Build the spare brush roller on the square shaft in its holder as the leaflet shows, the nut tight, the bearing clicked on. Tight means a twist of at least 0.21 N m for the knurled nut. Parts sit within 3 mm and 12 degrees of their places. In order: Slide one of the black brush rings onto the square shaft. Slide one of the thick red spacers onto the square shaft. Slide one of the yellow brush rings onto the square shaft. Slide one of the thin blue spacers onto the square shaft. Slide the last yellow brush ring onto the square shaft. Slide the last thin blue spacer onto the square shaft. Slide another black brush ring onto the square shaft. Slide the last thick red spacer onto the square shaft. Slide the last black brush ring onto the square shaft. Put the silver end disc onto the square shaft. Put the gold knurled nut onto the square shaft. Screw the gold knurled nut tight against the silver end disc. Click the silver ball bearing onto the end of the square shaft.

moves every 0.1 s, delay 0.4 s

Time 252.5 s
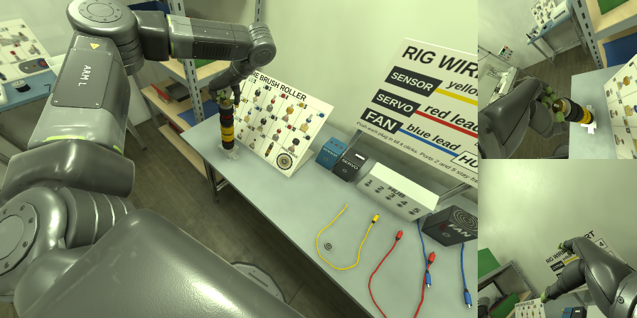C552 R617544282448500585578461548096t515488623i521606624m504606625r487607622l472604602e600486218 L486590381500600500591500458013t518474607i517435608m507456569r490460561l479461555e436527340 E531552

L499501500501559500500e452517478
L499501500500556499500i505525484m500499498r500499498l500499499
L500501499500552499500
L500501499500547499500
L500501499500544499500m500499499r499499499l500499499
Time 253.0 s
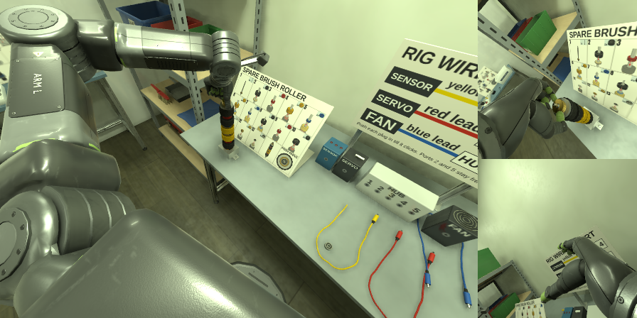C552 R617544282448500585578460548096t515488623i521606624m504606625r487607622l472604602e600486218 L486590382500600499510499400013t519473607i518435608m507456565r490460558l479461553e412532332 E531552

L500501499500543499500e494505496
L501501499500542500500
L501501499500541500500
L501502499500543500500
L500502499500545499500
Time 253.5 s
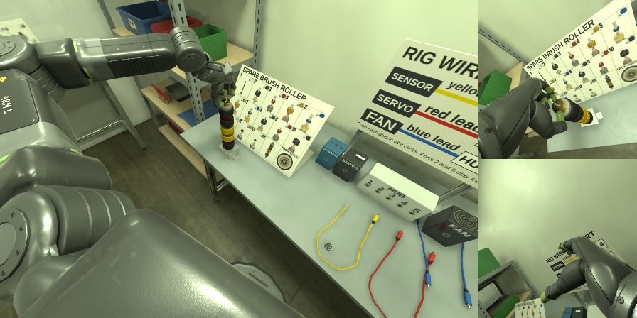C552 R617544282448500585578460548096t515488623i521606624m504606625r487607622l472604602e600486218 L486590382500600500432500427014t519473607i517435608m507455563r490458556l478459551e401538325 E531552

L500502499499548500500
L500502499499552500500
L500502498499557500500e547500525
L499502498500559500500
L499502498500561500500
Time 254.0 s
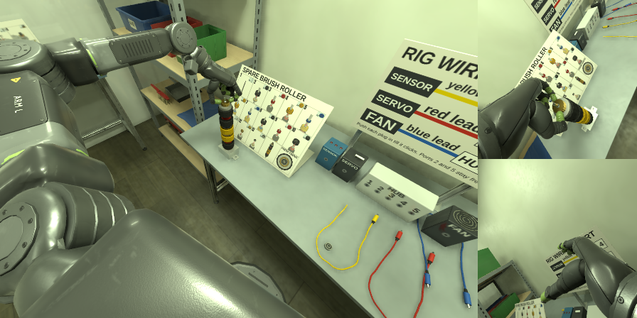C552 R617544282448500585578461548096t515488623i521606624m504606625r487607622l472604602e600486218 L487590382500600500400500494014t519473607i517434608m507455563r490458556l478459551e409540331 E531552

L499502498499560500500
L499501497499552501500t499484493i503518491r500499500l500499500e553500512
L499501497499529501500t500496498i501505498r500499500l500499500
L498501498499508501500t500501500i500499500r500501500l500501500
L497501499500497501500t500502500r500501500l500501500
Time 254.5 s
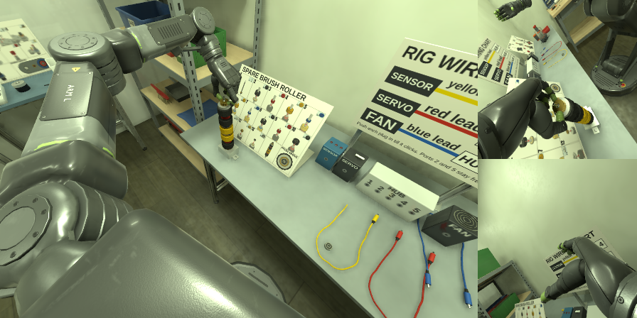C552 R617543282448500585578461548096t515488623i521606624m504606625r487607622l472604602e599485218 L487590382501600501442500581013t519473607i517434608m507455563r490458556l478459551e435540343 E531552

L498501499500496501500t500503500i500498500
L499500499500497500500t500503500i500498500
Lt499507500i499493499m500501503r500500502l501500501
Lt498507500i499492499m500501506r500501504l501502503
Lt498504499i499495499l501501505
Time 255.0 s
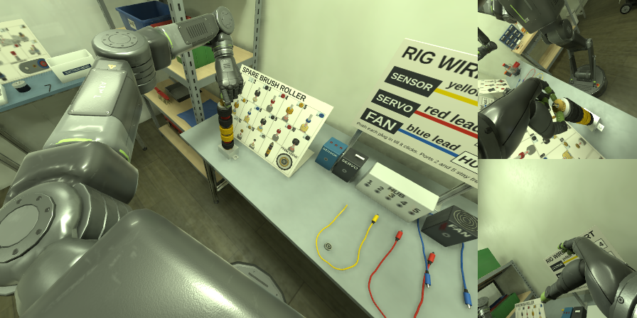C552 R617544281448500585578461548096t515488623i521606624m504606625r487607622l472604602e600486218 L487590382500600500471500596016t518474607i517433608m507455563r490459556l478459551e441540344 E531552

Lm500500506r500501506
Lt499499500m500500505l501500502
L499498499500497500500t500499500m500501505r500500504l500500502
L499499499500479500500r500500502
L499499500500458500500r500500502l500500502e459500491
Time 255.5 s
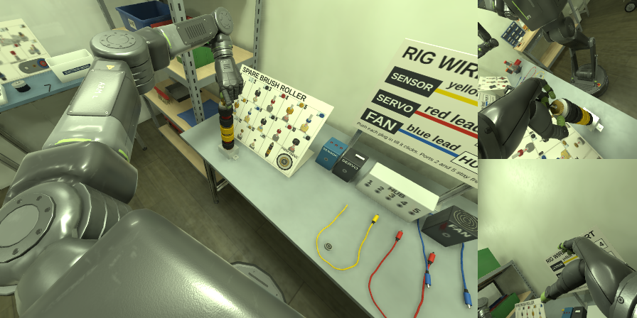C552 R617544282448500585578461548096t515488623i521606624m504606625r487607622l472604602e600486218 L487590382500600500470500595027t517482606i516425608m507456568r490460560l478461555e441540344 E531552

L497499500500445500500
L497498500500441500500l501500502e441497478
L498498499500441499500
L499498499500441499500
L500498499501445499500
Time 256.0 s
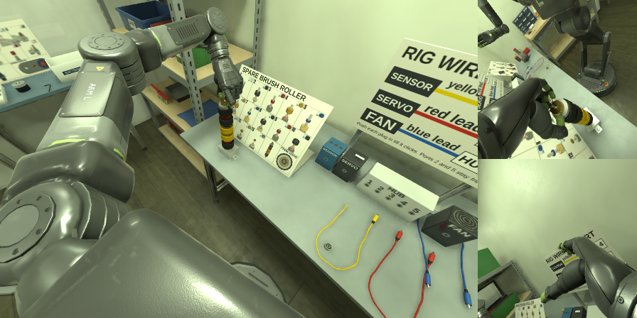C552 R617544282448500585578461548096t515488623i521606624m504606625r487607622l472604602e600486218 L487591382499600500437500577025t516481606i516425607m507457574r490460565l478461558e427540340 E531552

L500499499501451499500e469497479
L500499498501454499500
L500498498501457499500
L501499498500458499500
L501499499500458500500
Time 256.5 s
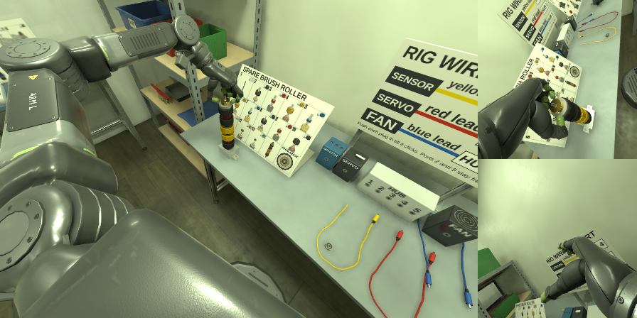C552 R617543282448500585578460548096t515488623i521606624m504606625r487607622l472604602e600485218 L486590382499600500401499490025t517481606i516425607m507457574r490460566l479461559e406539329 E531552

L500499499500457500500
L500498499500456500500e511497508
L500498499500452500500
L501499499500448501500
L501499499500444501500
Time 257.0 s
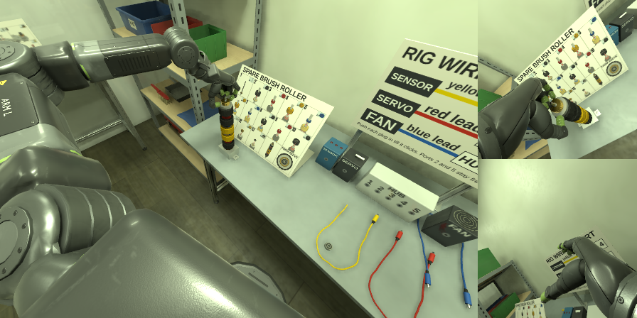C552 R617544282448500585578460548096t515488623i521606624m504606625r487607622l472604602e600486218 L486590382500600500435500424025t517481606i516425607m507457574r490460566l479461559e402538326 E531552

L501499499500442501500e548485524
L501499499500442501500
L501499498500441501500e554491520
L501501498499441501500e553490515
L501500498499442501500i500501500e552485510
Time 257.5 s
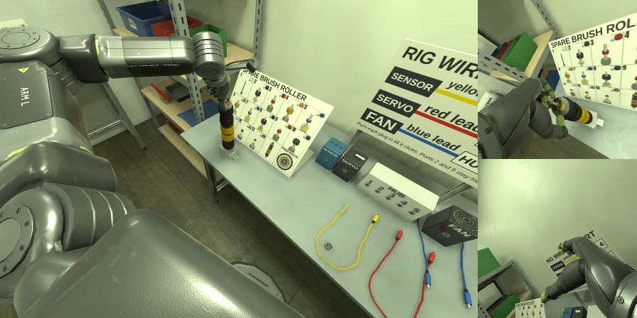C552 R617543282448500585578460548096t515488623i521606624m504606625r487607622l472604602e600486218 L486590381501600500518500402025t517481606i516425607m507457574r490460566l479461559e417533335 E531552

L501499498499458501500t500496500i500505500e538485504
L500497498500480501500
Li500505500
Lt500498500i500505500
Li500505500
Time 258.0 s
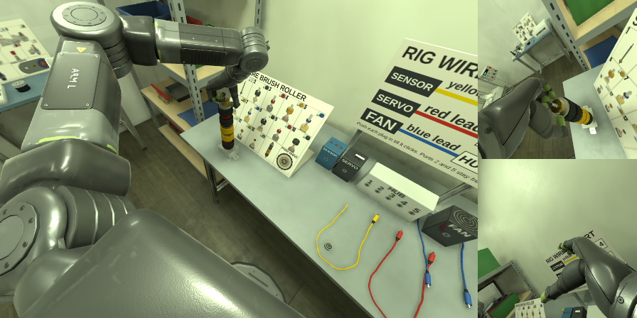C552 R617544282448500585578461548096t515488623i521606624m504606625r487607622l472604602e600486218 L486591381500600500593500463025t517481606i516426607m507457574r490460566l479461559e440527341 E531552

Lt501497500i501505500
Lt501497500i501505500
Lt500498500i500501500
L499500499500516499500t500492497i501508496m500500499r500499499l500500499
L499500500500539499500t501484493i503515491m500500497r500500497l500500497
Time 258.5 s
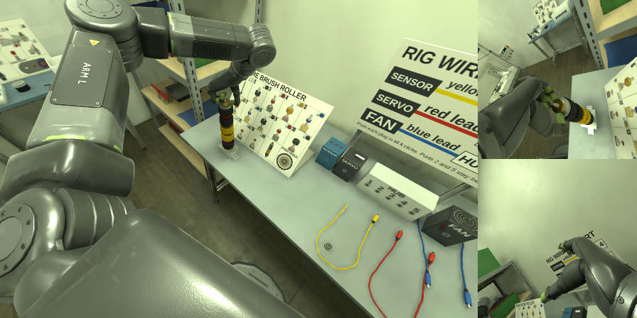C552 R617543282448500585578460548096t515488623i521606624m504606625r487607622l472604602e600486218 L486590381500600500596500471016t517476606i517434608m507457574r490460566l479461559e442526341 E531552

L498500500500554500500t502479490i504520488e458497489
L498500500500559500500t502477489i505522486m500500497r500500497
L498500499500559500500i504523486m500500497r500500497l501499498
L499500500500560500500m500500497l501499498e448514480
L499500500500558500500m500500497r500500497l501499498
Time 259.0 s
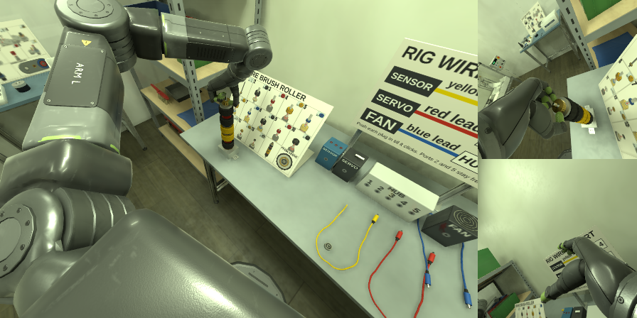C552 R617544282448500585578461548096t515488623i521606624m504606625r487607622l472604602e599486218 L486590381500600500581500441013t517474606i518435608m507457572r490460564l479461558e431526339 E531552

L500500500500556500500m500500497l500500498
L500500499500552499500i504523485m500500497r500499497l500500498
L500500499500547499500
L500500499500543499500m500500497r500499498l500499498e487507491
L501500499500542500500
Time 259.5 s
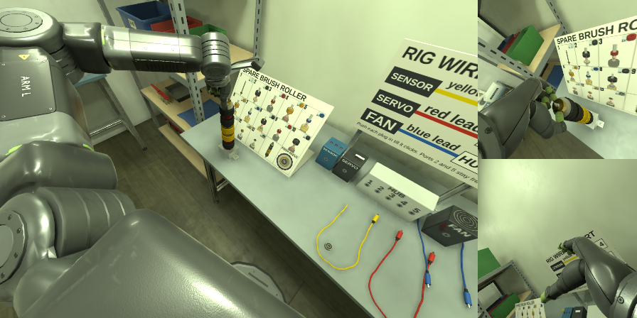C552 R617544282448500585578460548096t515488623i521606624m504606625r487607622l472604602e600486218 L486590382500600500490500400013t517473607i518434608m507457568r490460560l479460554e408533329 E531552

L501500499500541500500
L501500499499541499500m500498499r500499499l500499499
L501500499499542500500
L501500499500544500500
L500501498500547500500t503478488r499499499
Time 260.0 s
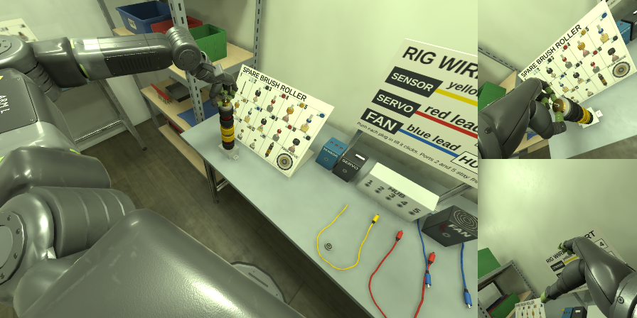C552 R617544282448500585578460548096t515488623i521606624m504606625r487607622l472604602e600486218 L486590382499600500421500438013t516473607i518435608m507457563r490459557l478459552e402537325 E531552

L500501498500553500500
L500501498500558500500e547500525
L499501498500560500500
L499500498500560500500
L498501498500560500500
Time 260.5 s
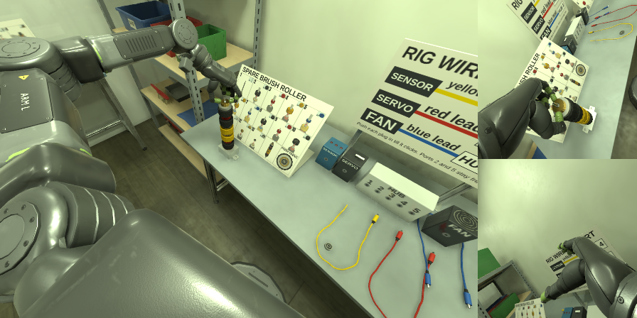C552 R617544282448500585578461548096t515488623i521606624m504606625r487607622l472604602e600486218 L487590382500600500401500511013t516473607i517434608m507455563r490458556l478458551e413539333 E531552

L498500497500553501500t502485494i503517491e553499512
L498500498500530501500t500496499i501504499
L498500498500508502500t500501500i500499500
L497500499500497501500t499502500i500498500
L497500499500496501500t500503500i500497500
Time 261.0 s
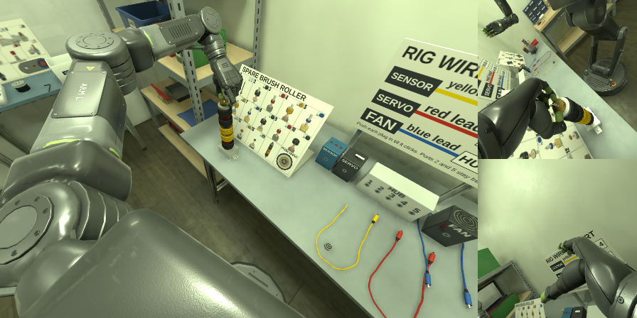C552 R617544282448500585578461548096t515488623i521606624m504606625r487607622l472604602e599485218 L487590382502600500459500591013t517473607i517434608m507455563r490458556l478458551e439540343 E531552

Lt500503500i500497500
Lt499507499i499493499m500501503r500501502l500501501
L500499499500499500500i499493499m500501506r500502506l501502505
Lt500504500i499495500r500501505l500501503
Li500499500m500500506r500501503l501502506
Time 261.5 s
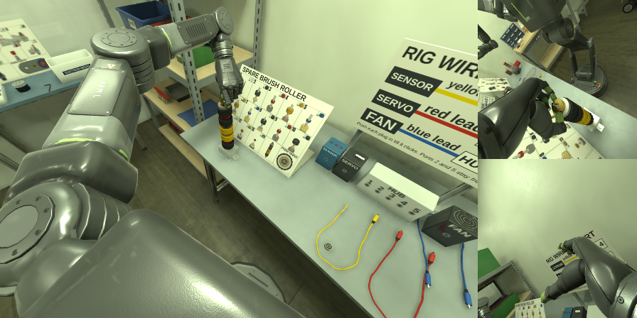C552 R617543281448500585578460548096t515488623i521606624m504606625r487607622l472604602e600485218 L487590381500600500471500596017t516475607i517432608m507455563r490458556l478458551e442539344 E531552

Lt501500500m500500505r500500502
L499499499500494500500t500499500m499501505r500500502
L499499500501474500500r500500502l500500502
L499499500501455500500r500500502e456499491
L498498500500446500500m500500501r500500502
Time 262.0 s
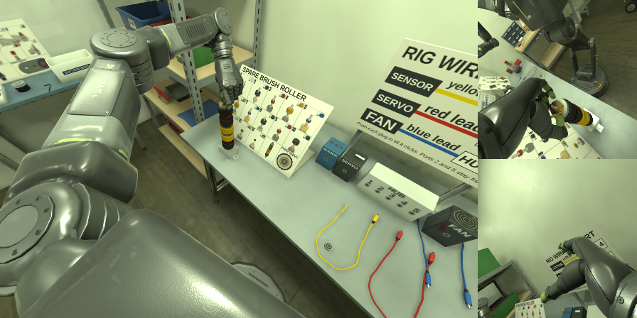C552 R617544282448500585578461548096t515488623i521606624m504606625r487607622l472604602e600486218 L487590381500600500470500595026t516481607i516425608m507456570r490459561l478460556e441540344 E531552

L498498499500444499500r500500502
L498498499500443499500r500500502e446499476
L499497499500445499500
L500498499501447499500
L500499499501451499500e470496479
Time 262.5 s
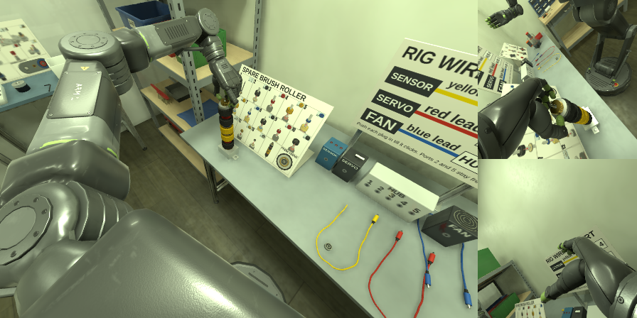C552 R617544281448500585578460548096t515488623i521606624m504606625r487607622l472604602e600486218 L487591382499600500420499561025t516481607i516426608m506457574r490460564l478461559e421540338 E531552

L500498499501454499500
L500498498500457499500
L501498498500458500500
L501499499500459500500
L501499499501459500500e503502503
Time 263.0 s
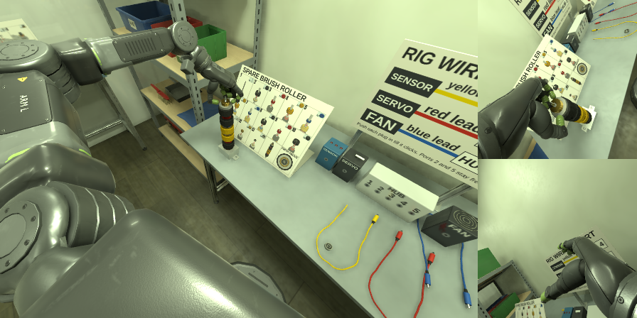C552 R617543282448500585578460548096t515488623i521606624m504606625r487607622l472604602e600486218 L486591382500600500404499473024t516480607i517426608m506457574r490460566l478461559e403538327 E531552

L500499499500456500500
L500499499500452500500
L501499499500448500500
L501499499500446501500e539484522
L501499499500444501500
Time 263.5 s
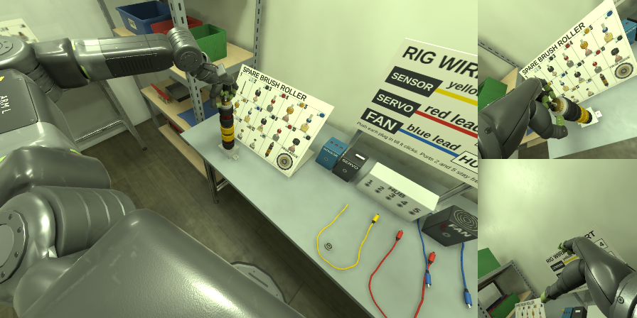C552 R617544282448500585578460548096t515488623i521606624m504606625r487607622l472604602e600486218 L486591382500600500446500416024t516480607i517426608m506457574r490460566l478461559e403538327 E531552

L501498499500443501500e550485521
L500499498500454501500t501496500i501505500
L500499498500475501500
L499499499499492501500i501505500
Lt500497500i500505500
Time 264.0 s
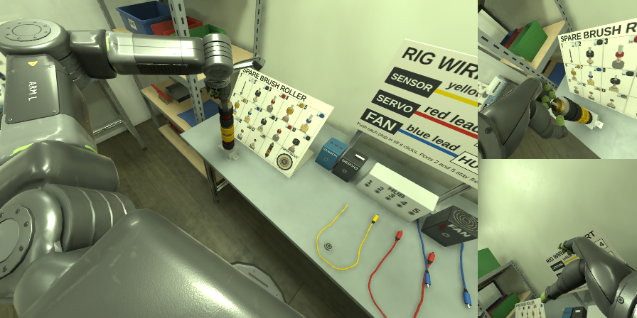C552 R617544282448500585578460548096t515488623i521606624m504606625r487607622l472604602e600486218 L486591381501600500536500407024t516480607i517426608m506457574r490460566l478461559e421532337 E531552

Li500505500
Lt500498500i500505500
Lt501497500i501505500
Lt500498499i500503499
Lt501488495i502511494m500500497r500500498l501500498
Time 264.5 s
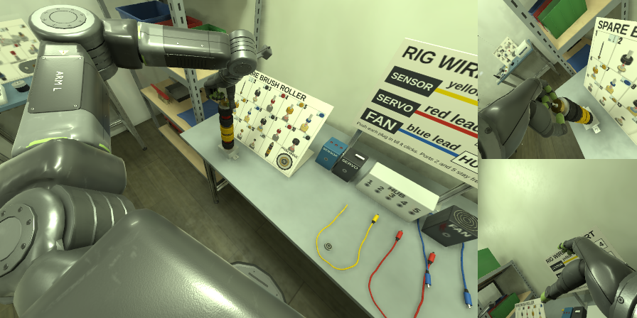C552 R617543282448500585578460548096t515488623i521606624m504606625r487607622l472604602e600485218 L486590381500600500564500423015t517475607i517433608m506457574r490460566l478461559e427530339 E531552

Lt502479490i504519488r500500497
L499500499500510500500t503476489i505522486m500500497l501499497
L499500499500531500500t502476488i505524485m500500497r500500497
L499500499500548500500t502475488m500500497r500500497l501499498e459508484
L498500500500556499500t502475487m500500497l500500498
L499501500500556499500m500500497r500500497l500500498
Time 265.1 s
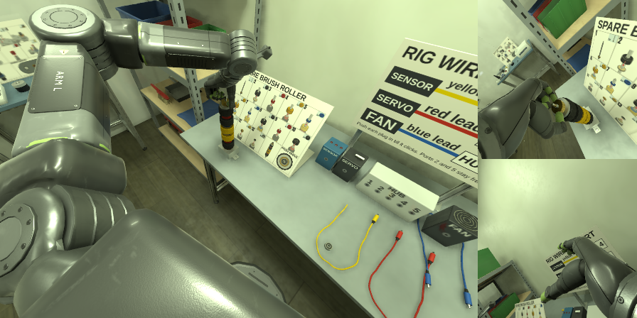C552 R617543282448500585578461548096t515488623i521606624m504606625r487607622l472604602e600485218 L486590381500600500563500422013t517474606i517435608m506457572r490460564l479461557e426530338 E531552

L499501500500555499500
L500501500501551499500m500500497r500499497l500499498e473510482
L500501500501548499500
L501501500500544499500m500500497r500499498l500499498
L501501500500543499500
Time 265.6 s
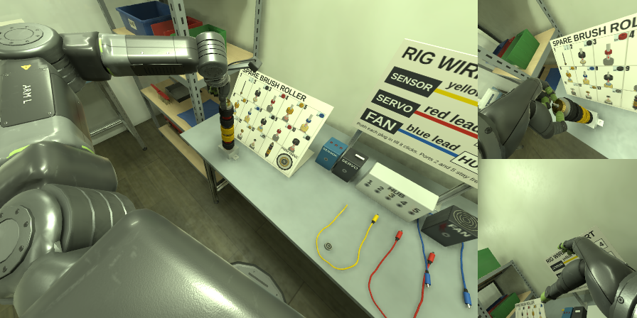C552 R617544282448500585578460548096t515488623i521606624m504606625r487607622l472604602e600486218 L486590382500600499483499401012t518473607i518435608m506457567r490460560l479460554e406537329 E531552

L500501500500542499500
L500501500500542500500i505525484m500499499r500499499l500499499
L501501500500545500500
L501501499500548500500
L501501499499551499500
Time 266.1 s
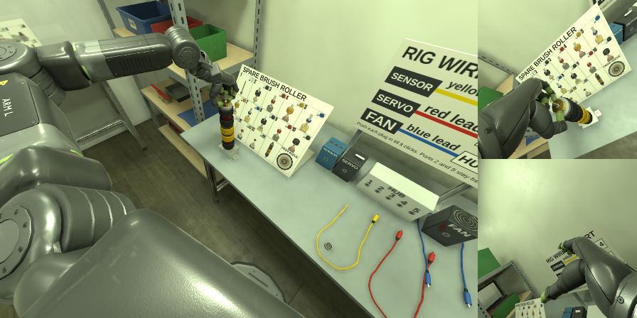C552 R617543282448500585578460548096t515488623i521606624m504606625r487607622l472604602e600486218 L486590382500600500417500444012t519473607i518435608m506457564r490459557l478459552e402540326 E531552

L501501499499554500500
L501501498499557500500e550501525
L501501498500558500500
L501501497499558500500
L500501497499557500500e559498515
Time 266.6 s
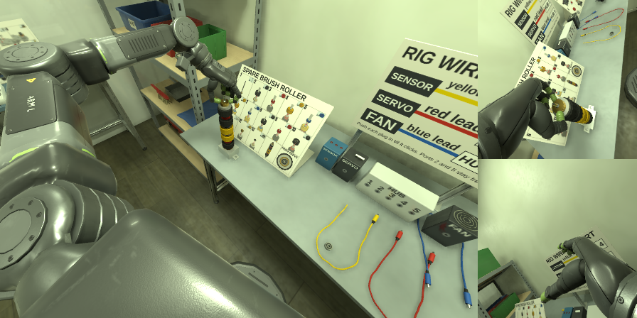C552 R617543282448500585578460548096t515488623i521606624m504606625r487607622l472604602e600486218 L486590382500600500402500522012t519473607i517435608m506456563r490458556l478458551e415541335 E531552

L500501497499545500500t499487494i503514493
Lt499500500i500501500
L498500498500504501500t499501500i500499500
L497500499500497501500t499502500i500498500
L497496499498496500500t499503500i500498500
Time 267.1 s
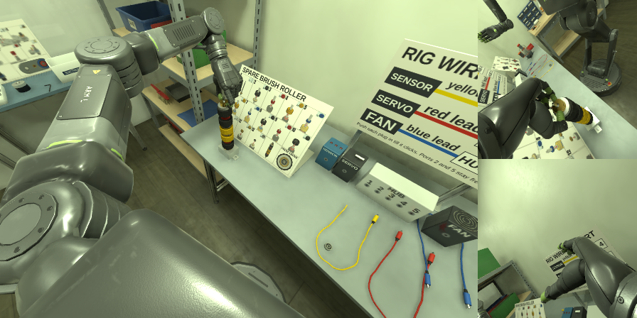C552 R617544282448500585578461548096t515488623i521606624m504606625r487607622l472604602e600486218 L487590382501600500464500593012t520473607i517435609m506456563r490458556l478458551e441541344 E531552

L498489499496498499500t500503500i500498499
L499486499496499499500t498508500i499492499m500501504r500500503l501502502
L500491499498500499500t498505500i499493499m500500506r500501504l500501502
Lm500500506r500503505l500501504
Lm500500506r500501505l500501503
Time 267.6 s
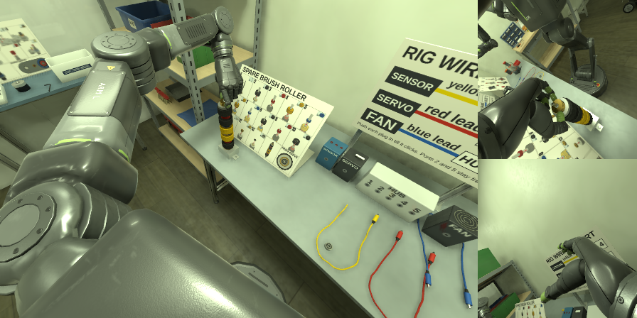C552 R617543282448500585578460548096t515488623i521606624m504606625r487607622l472604602e600485218 L487589382501600498470502595016t519475607i517432609m506456563r490458556l478458551e442541344 E531552

Lm500500505r500501504l501503504
Lt499500501i500499502m500500505r500500502
Lt500504508i500493510m500499513r500500502
Lt501514515i501481516m499490533
Lt500525515i505474513m499462547r500500502l500499501
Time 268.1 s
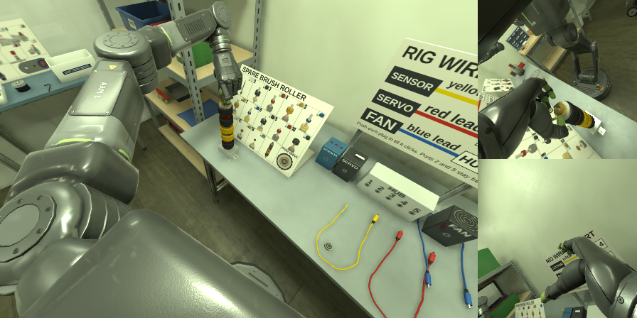C552 R617543282448500585578461548096t515488623i521606624m504606625r487607622l472604602e600485218 L486587381502600496470505595025t517481607i516425608m506456571r490460562l478460555e443540344 E531552

Lt499525508i507479506m500441539
Lt500517502i506491502m501453520l500500501
Lt498507500i504496500m501462507l500500502
Lt498504500m501484500
Lm501493500
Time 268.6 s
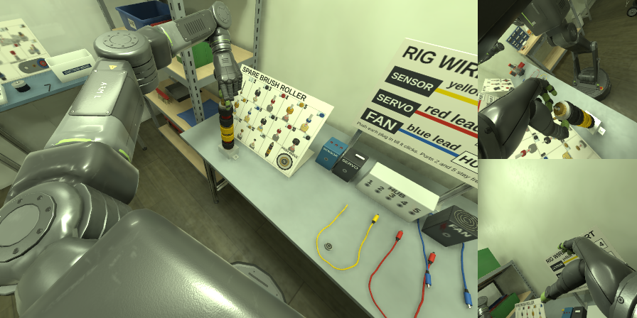C552 R617543282448500585578461548096t515488623i521606624m504606625r487607622l472604602e600485218 L486587381502600496470505595065t517499623i519401624m505438614r490460565l479462558e443540344 E531552

Lm500498500
Lt500501500
hold
hold
hold
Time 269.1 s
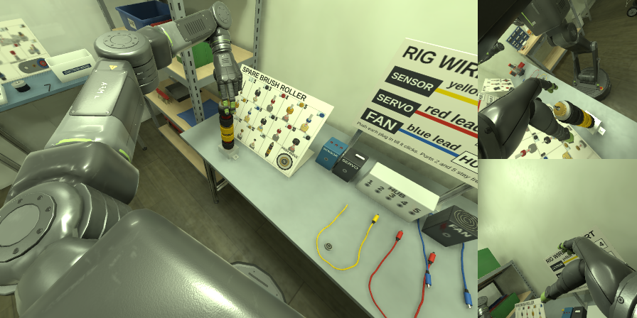C552 R617543282448500585578461548096t515488623i521606624m504606625r487607622l472604602e600485218 L486587381502600496470505595096t515512623i524394624m507393625r490460566l478461560e443540344 E531552

L499499499500477500500t500496501i500506501m500504500
L499499499500454500500t500491501i500512501m500510500
L497498499500441500500t500489501i500514501m500512500e433500481
L498498498500440500500t500487500i500512500m500512500
L498498498500440499500t500488500i500511500m500512500
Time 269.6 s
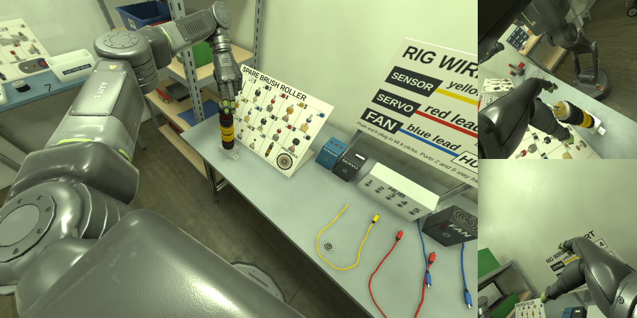C552 R617544282448500585578461548096t515488623i521606624m504606625r487607622l472604602e599485218 L487587381502600496461504592096t515512623i524396625m506394625r490460566l478461560e440540343 E531552

L500498498500441499500t500487500i500511500m500512500e447499470
L501498498501445499500t500486500i500511500m500512500
L501498498501452499500t500494500i500504500m500511500
L501498499501462499500t500493500i500507500m500507500
L501499499500479499500t500491500i500510500m500509500
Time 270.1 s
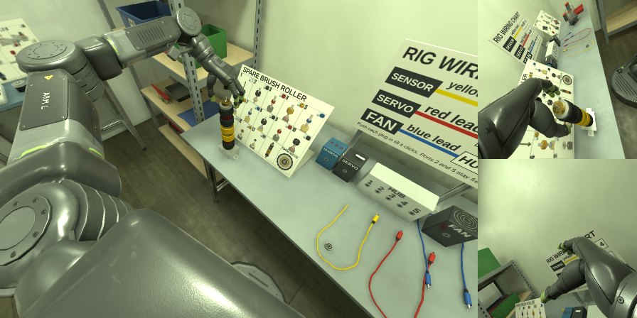C552 R617543282448500585578460548096t515488623i521606624m504606625r487607622l472604602e600486218 L486587382503600499401503512064t515493624i524416626m506413625r490460566l478461560e410541332 E531552

Lt500490500i500513500m500512500
Lt500490500i500513500m500512500
Lt500490500i500506500m500499500
L500499499t500490500i500507500
Lt500497499i499504499m500504499
